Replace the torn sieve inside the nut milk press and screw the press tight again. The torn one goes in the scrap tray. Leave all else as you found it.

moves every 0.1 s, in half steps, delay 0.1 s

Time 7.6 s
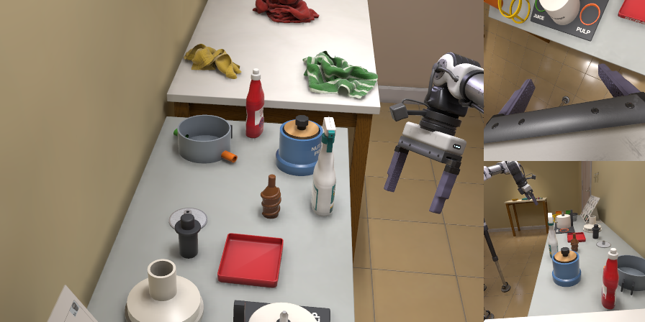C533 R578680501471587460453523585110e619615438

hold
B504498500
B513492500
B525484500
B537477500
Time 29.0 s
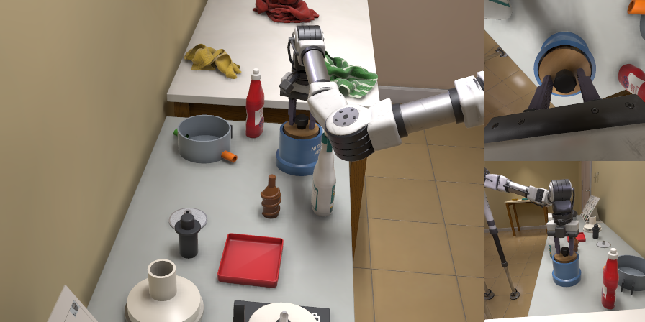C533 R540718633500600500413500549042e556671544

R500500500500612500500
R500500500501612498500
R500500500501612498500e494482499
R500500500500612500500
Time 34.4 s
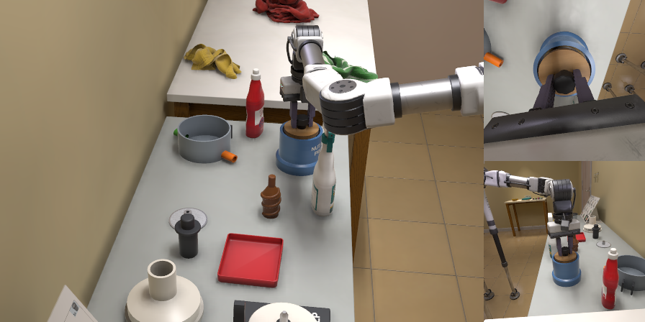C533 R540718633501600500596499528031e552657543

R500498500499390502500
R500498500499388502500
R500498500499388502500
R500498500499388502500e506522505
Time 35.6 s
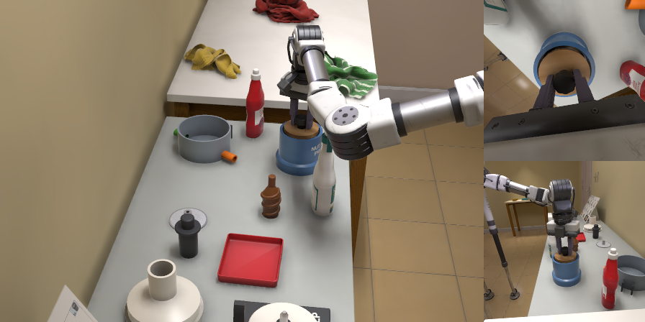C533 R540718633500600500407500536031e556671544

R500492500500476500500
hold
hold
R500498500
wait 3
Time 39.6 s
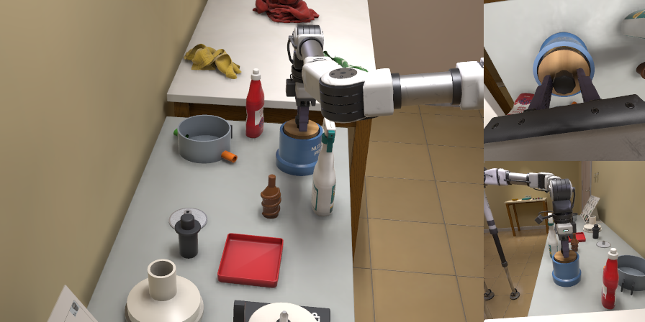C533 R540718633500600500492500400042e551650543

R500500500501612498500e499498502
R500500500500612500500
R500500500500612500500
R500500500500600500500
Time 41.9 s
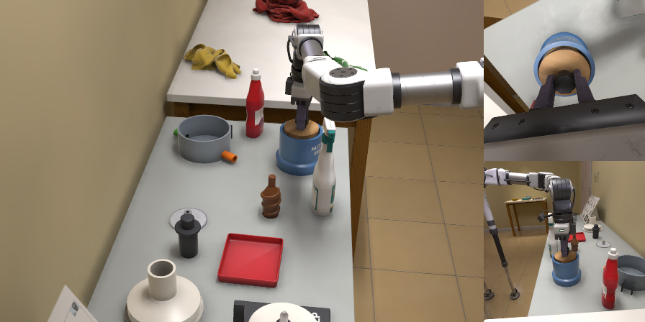C533 R540718633500600500487500401032e551650543

R501500498500388500500e502516501
R501500498500388500500
R501500498499388502500
R501500498499388502500
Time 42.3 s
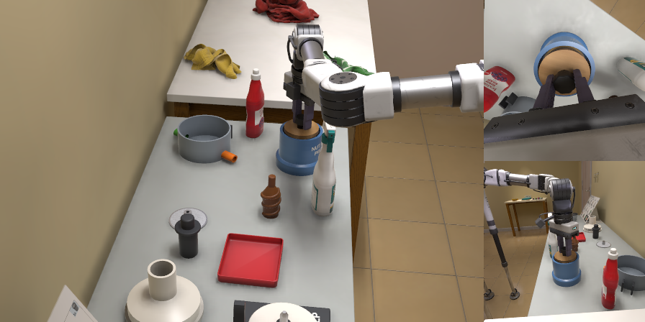C533 R540718633500600500564500424032e551653543

R501500498500388500500
R501500498499388502500e504522500
R501500498499388502500
R500500500499388502500
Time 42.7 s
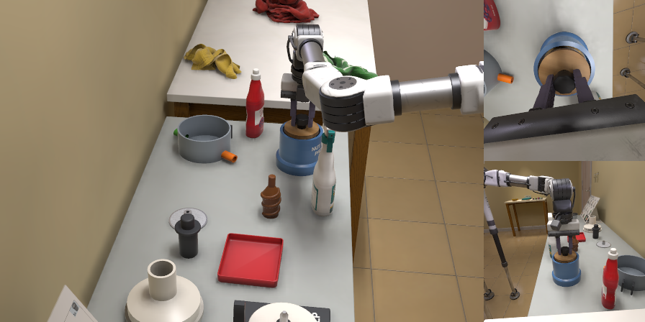C533 R540718633500600500600500496032e552656543

R500500500499388502500
R500500500499388502500
R500500500499388502500
R500500500499388502500
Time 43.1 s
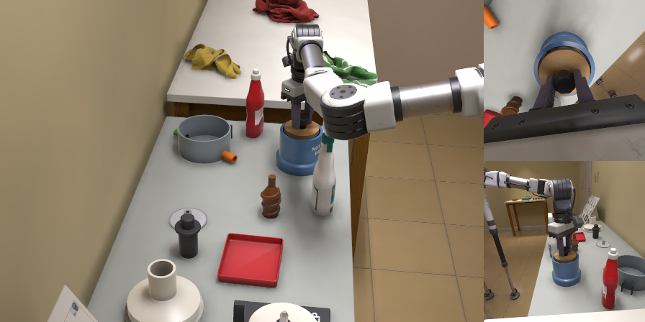C533 R540718633501600500570499572032e553659543

R500500500499388502500e506522501
R500500500499388502500
R500498500499388502500
R500498500500388500500
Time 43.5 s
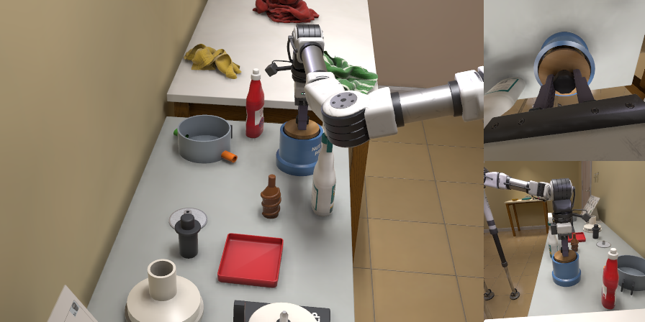C533 R540718633500600500494500600032e554664543

R500496500500388500500
R502496501500388500500e509526504
R502496501499388502500
R500496500499396502500
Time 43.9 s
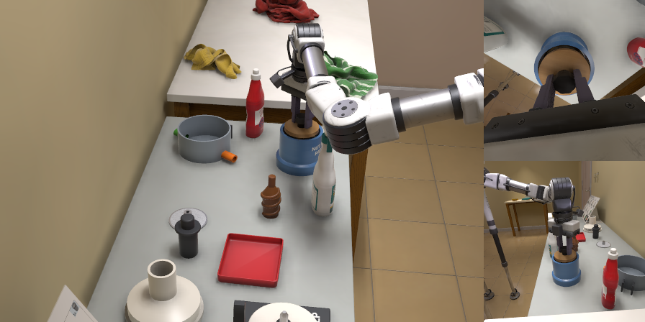C533 R540717633500600500422500563032e555668544

R500496500500436500500
R500498500500476500500
hold
hold
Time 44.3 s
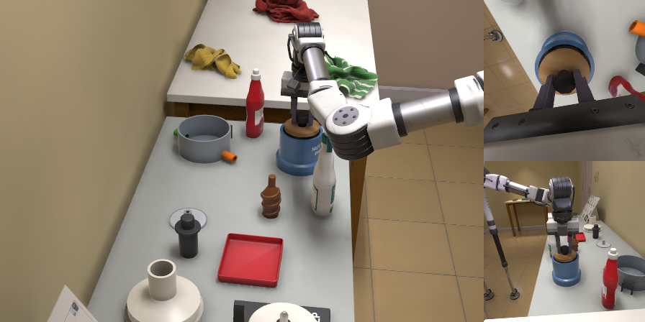C533 R540716633500600500402500518032e556671545

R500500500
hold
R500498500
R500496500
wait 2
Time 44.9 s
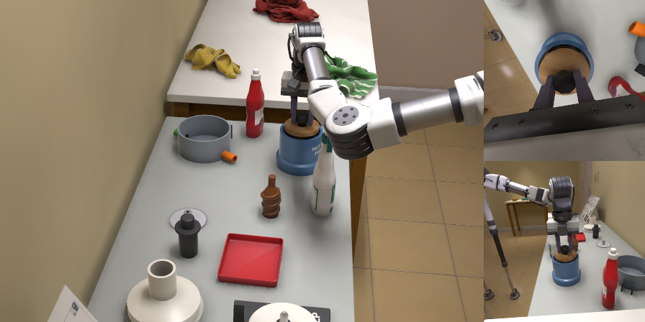C533 R540716633500600500402500517032e556671545

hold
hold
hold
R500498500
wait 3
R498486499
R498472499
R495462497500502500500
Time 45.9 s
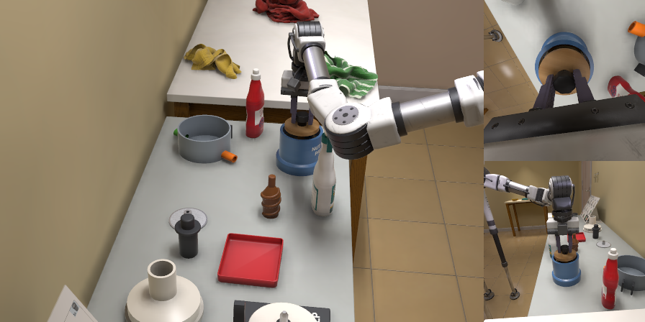C533 R540715633500600500402500518032e556670545

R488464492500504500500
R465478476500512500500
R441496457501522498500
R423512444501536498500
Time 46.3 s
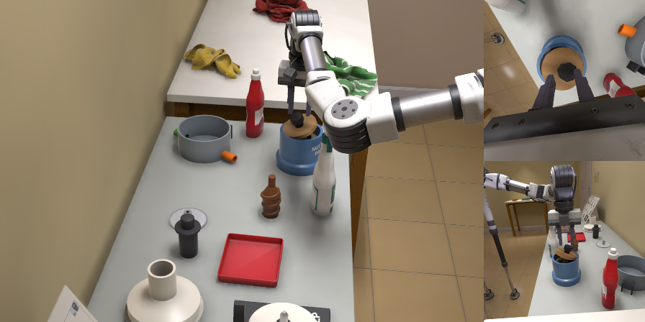C533 R537708631500600500402500522029e555667543

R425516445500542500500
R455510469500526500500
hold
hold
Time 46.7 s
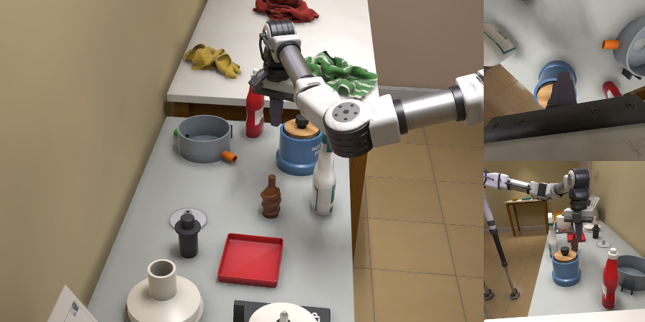C533 R523710620500600500410500544000e554664536

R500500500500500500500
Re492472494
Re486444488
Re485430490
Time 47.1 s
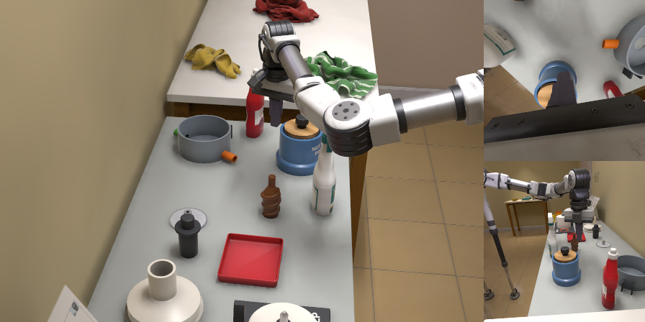C533 R523711621501600500411500545000e553662536

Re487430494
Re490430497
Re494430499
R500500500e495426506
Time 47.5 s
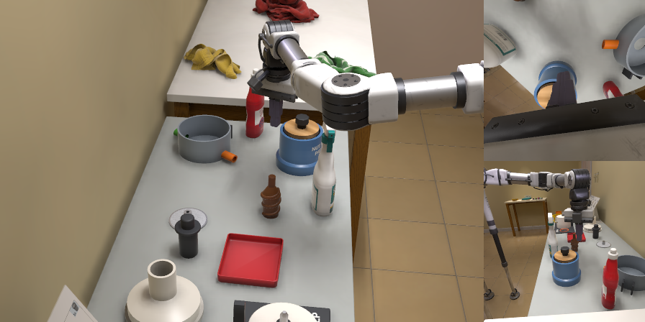C533 R523711621500600500410500545000e550647534

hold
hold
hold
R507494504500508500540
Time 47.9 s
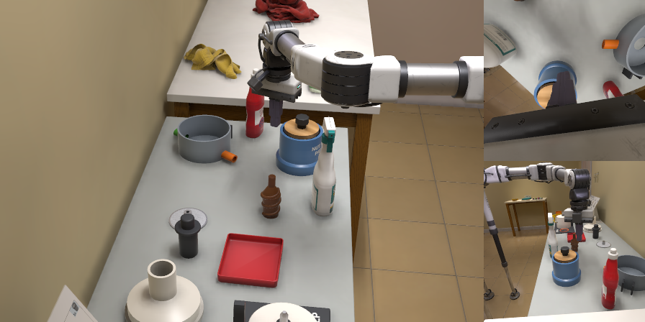C533 R523710621500600500410500545000e550638535

R517488511500516500540e501460512
R537486525500530500540e500460522
R553484537500542500540
R561492544500548500540
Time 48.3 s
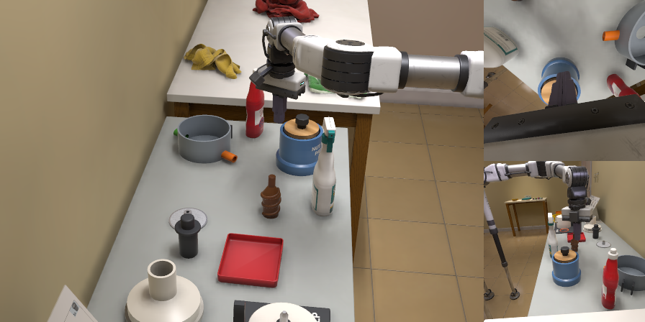C533 R527708623500600500417500555006e550632537

R557496542500546500531
R547500532500534500500
R529500519500522500500
R513500509
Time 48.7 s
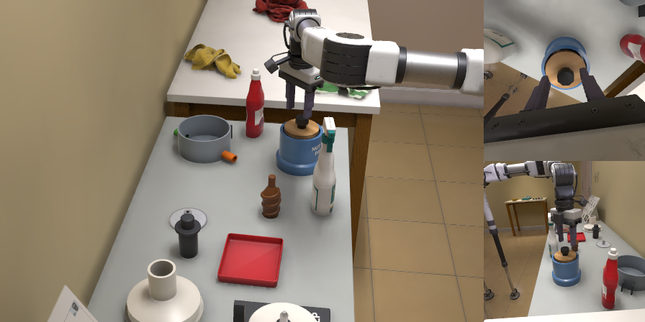C533 R539707632500600500438500578052e550632543

hold
hold
hold
R500510500
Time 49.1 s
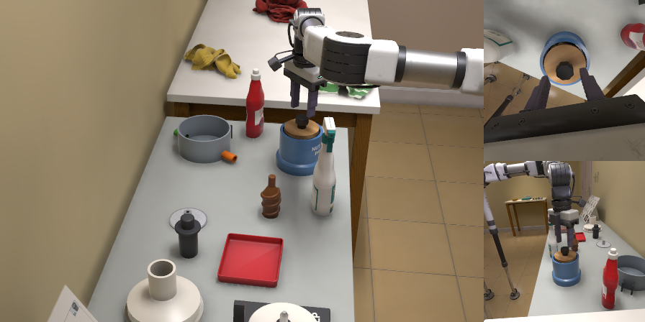C533 R540707633500600500442500581052e550632544

R500522500
R499534502
R501540503
R502538501
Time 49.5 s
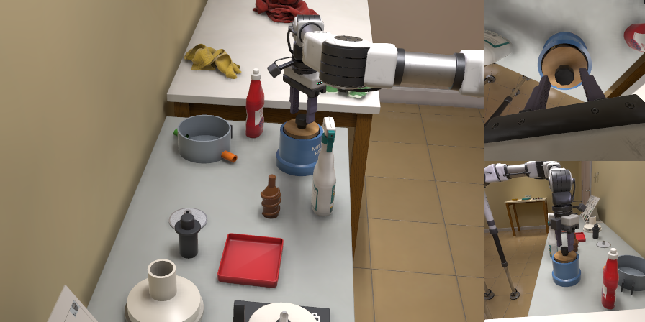C533 R540713633500600500441500581052e550634545

R500528500
R500514500
R500504500
hold
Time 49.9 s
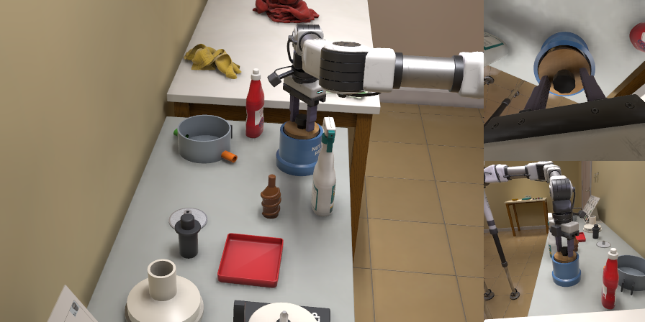C533 R540718633500600500441500581052e550637546

R500500500500500500460
R500500500500500500460
R500500500500500500460
hold
R500500500500500500460
R500500500500500500464
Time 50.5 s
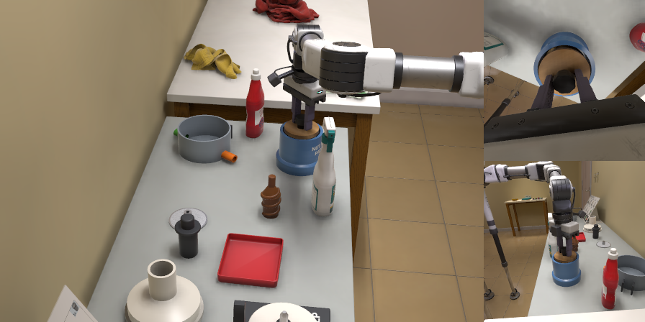C533 R540718633500600500441500581033e550637546

hold
hold
R500496500
R500492500
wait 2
R500494500500474500500
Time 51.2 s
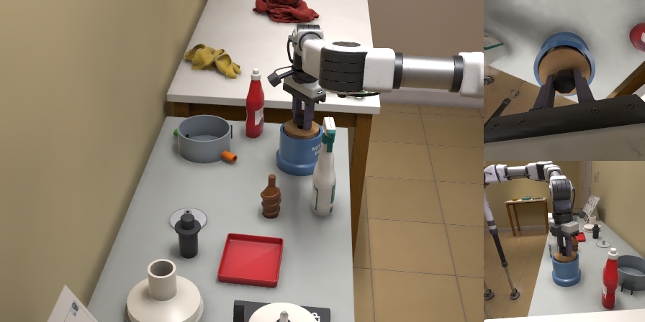C533 R540718633500600500441500581031e550637545

R500500500500448500500
R500504500500438500500
R500500500500438500500
R500496500500438500500
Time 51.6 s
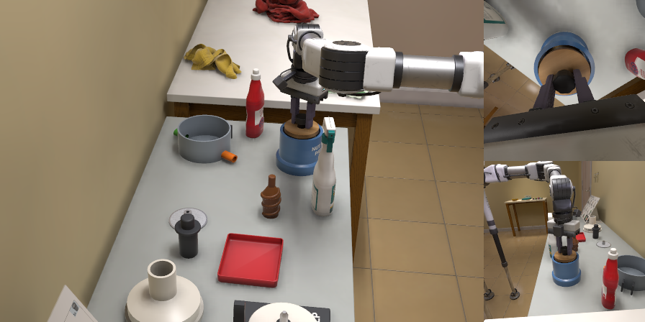C533 R540717633500600500416500555031e550637546

R500496500500442500500
R500498500500464500500
hold
hold
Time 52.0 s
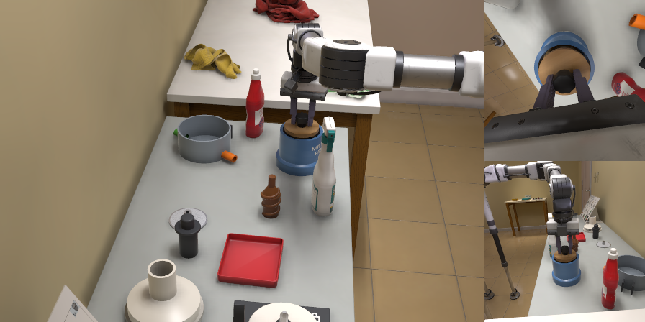C533 R540717633500600500403500524031e550636546

R500486500
R498472499
R496462496
R488462492500504500500
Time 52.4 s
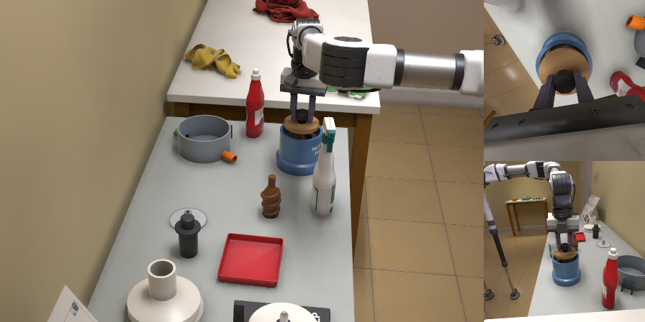C533 R540713633500600500403500525031e550635545

R465476476500512500500
R441494457500522500500
R421510443500536500500
R414520439500550500500
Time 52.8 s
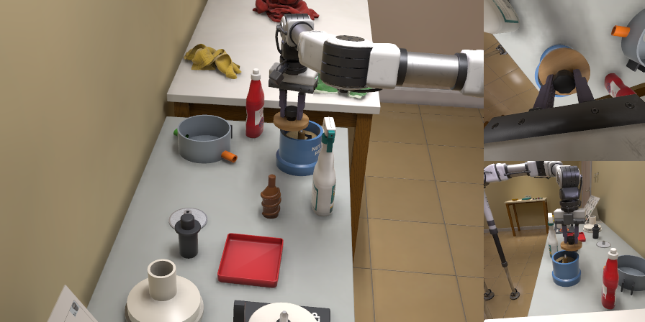C533 R531709626500600500407500536031e550632540

R412530438500556500500
R418544441500560500500
R436568453500558500500
R458588468500550500500
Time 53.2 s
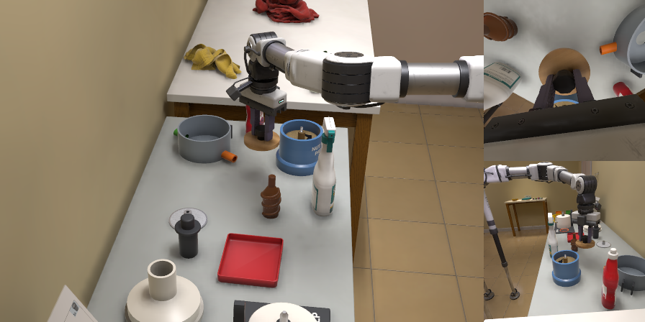C533 R513717614501600500430500571031e550637534

R480596486499538502500
R495590497499524502500
R500568500499512502500
R502542501
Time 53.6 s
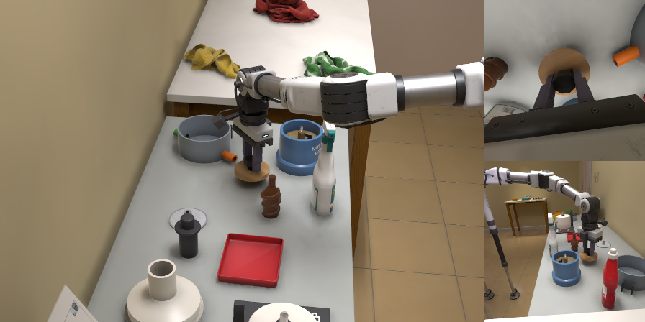C533 R509737611500600500449501586031e551648536

R502518501
hold
hold
R500500500
R500504500
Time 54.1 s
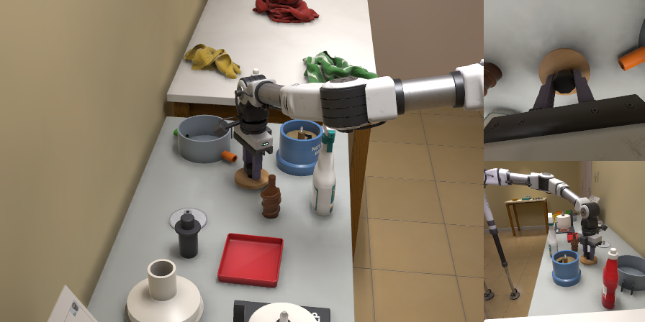C533 R509741611500600499449500586031e551651537

R500508500
R500510500
R500510500
R500510500
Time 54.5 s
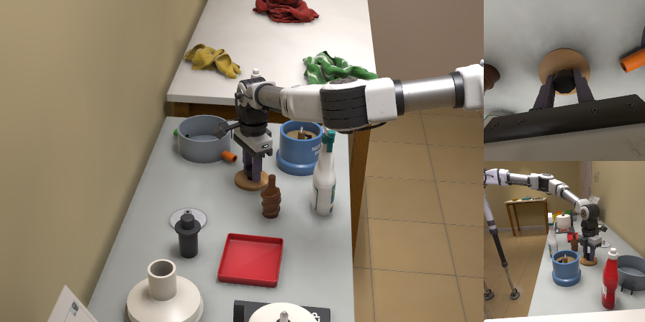C533 R509742611500600500449500586031e551652537

R500500500
hold
hold
R501500498
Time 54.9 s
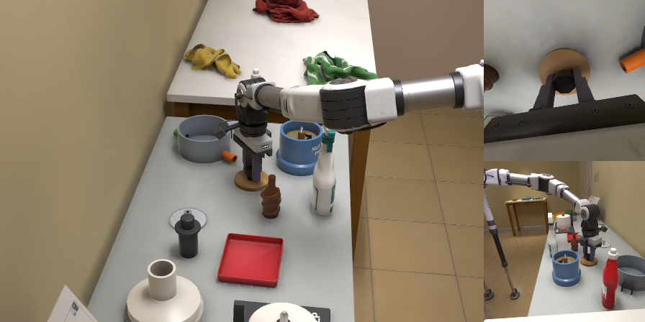C533 R509742611500600500449500586031e551652537

hold
hold
R500500500500500500513
hold
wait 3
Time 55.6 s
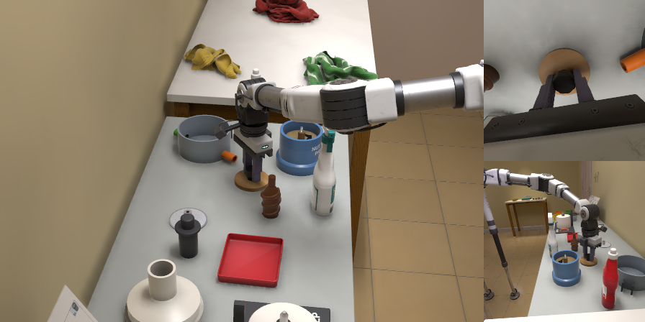C533 R509742611500600500449500586031e551652537

hold
R500498500
R500486500
R500470500501502498495
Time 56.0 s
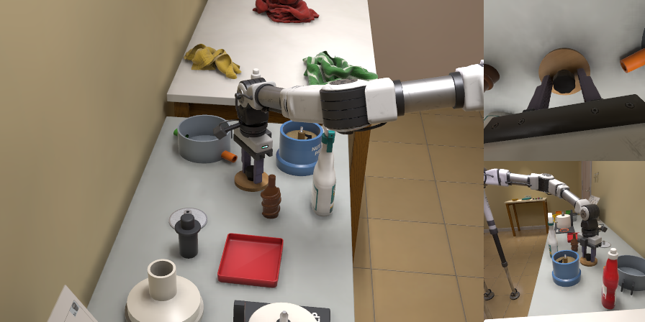C533 R509742611500600500449500586044e551652537

R500446500500504500500
R502426501502506501500
R516414512503518504500
R534416526505532507500
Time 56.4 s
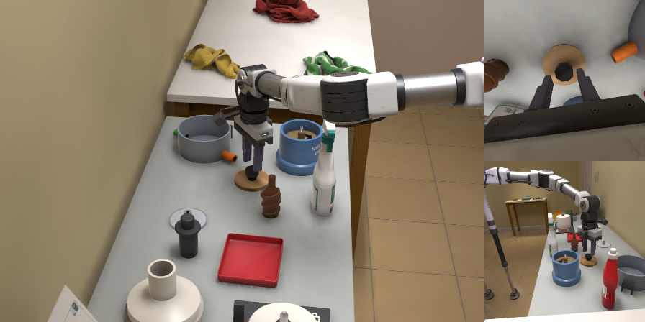C533 R509732611500600500452500588039e550646534

R557432542508548511500
R571450551509560513500
R572466554507568517500
R568476552505572521500
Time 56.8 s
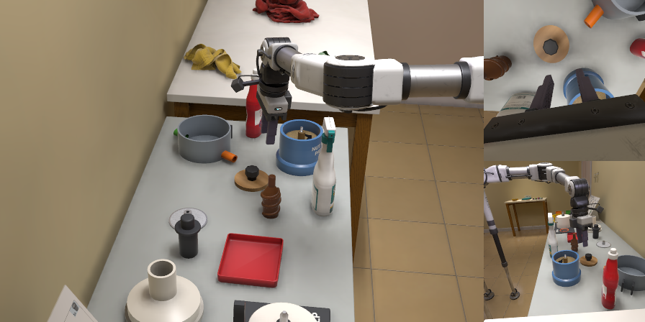C533 R520717619493599507484492598039e550637531

R564484547504574524500
R559490543503572526500
R548498537501568525500
R539506530500560522500
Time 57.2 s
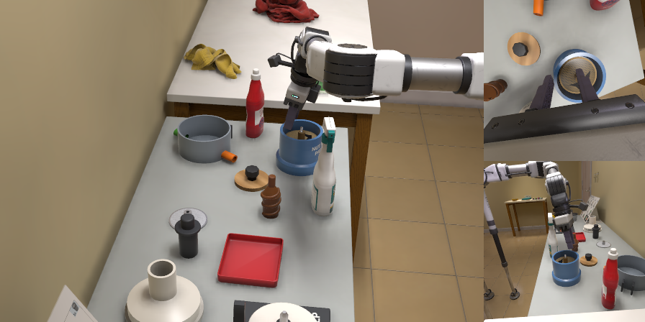C533 R534713629481597517539492592039e550632532

R523510521498542517500
R511512510499526511500
R504508504500512504500
hold
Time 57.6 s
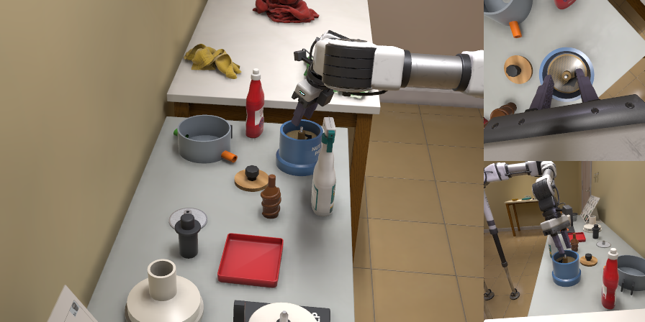C533 R540714634475594523568500574039e550631534

hold
hold
R499512497
R499524497
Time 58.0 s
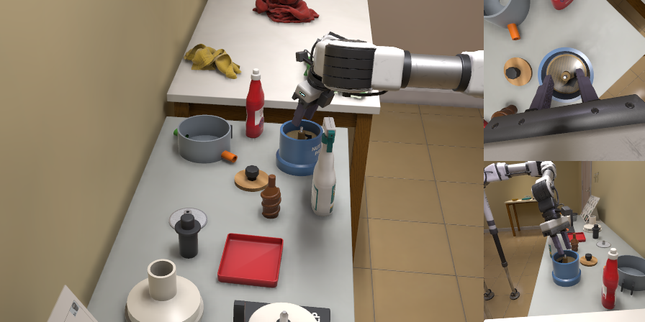C533 R540715634475594524569500573039e550631534

R499538497
R501544498
R500540500
R500530500
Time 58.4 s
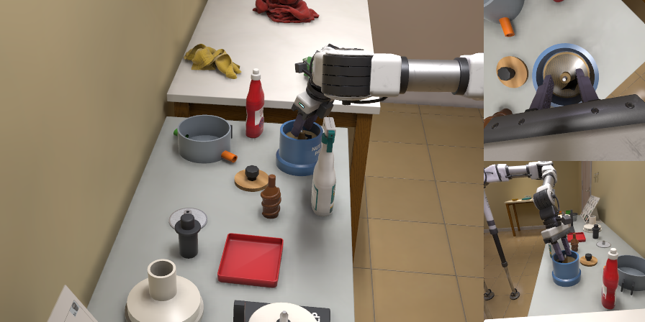C533 R540723633475594524568500573039e550635535

R500514500
R500504500
hold
R500500500500500500461
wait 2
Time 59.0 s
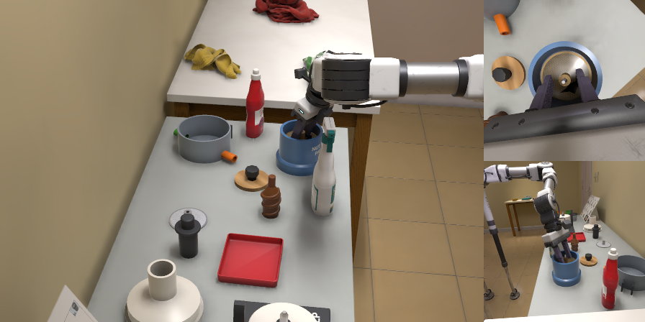C533 R540726633475594524568500573039e550638535

hold
hold
hold
hold
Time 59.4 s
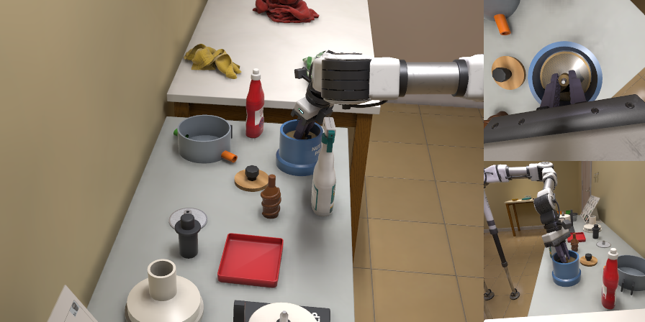C533 R540726633475594524568500573016e550638535

hold
R500488500
R500474500
R500458500
R500448500
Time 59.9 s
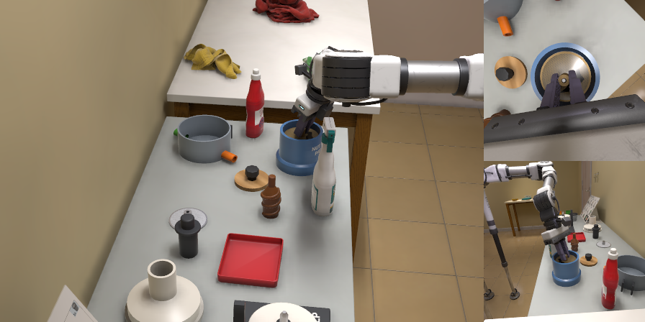C533 R540722633475594524568500573016e550636535

R499450497
R493456492
R478468473500498500500
R460476451500496500500
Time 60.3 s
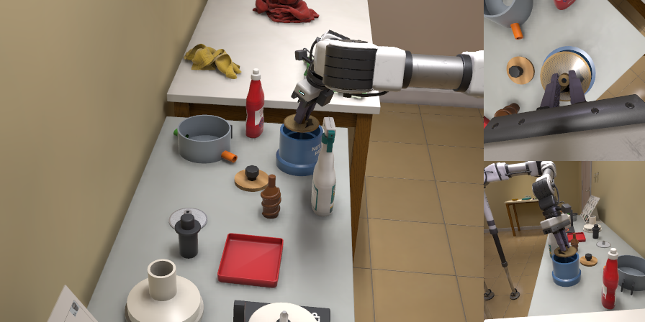C533 R539712632475594524568500573016e550630532

R445488430500492500500
R436494417500486500500
R432498412500482500500
R433500411500480500500
